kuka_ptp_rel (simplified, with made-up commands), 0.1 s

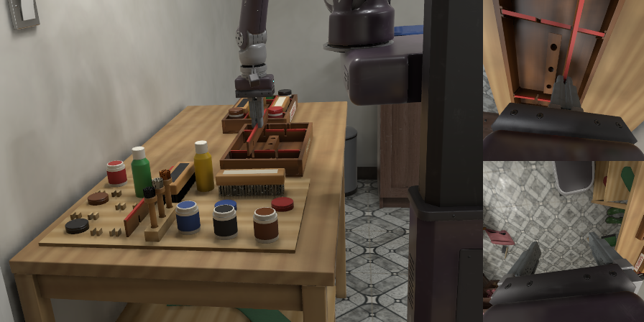R joints -7 -6 13 128 0 44 7, 312 -159 354, 0 0 -100, 0 100 0, 94. L joints 34 49 22 89 2 20 -41, 402 416 93, 1 0 -100, 10 99 0, 4. Torso joints 812. Base. Camera -994 297 480, 94 11 -33, 9 -99 -8

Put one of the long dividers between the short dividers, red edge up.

R: PTP_REL {A1 0.00, A2 0.06, A3 0.00, A4 -0.05, A5 0.00, A6 0.00, A7 0.00}
L: PTP_REL {A1 -0.02, A2 0.36, A3 0.05, A4 -0.28, A5 -0.01, A6 -0.12, A7 0.02}
L: GRIP(0.0)
